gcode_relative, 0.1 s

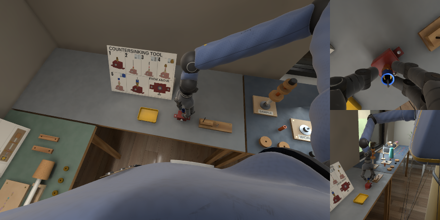R 534 -145 90, 0 0 -100, -84 -55 0, 22, tips 0 -23 177, 15 21 178, -15 22 178. Camera 121 -11 915, 46 -3 -89, -7 -100 0

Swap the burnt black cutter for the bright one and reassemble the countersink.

G91 G1 X0.0 Y-0.3 Z-0.1 A0.0 B0.1 C-10.6 S21.9
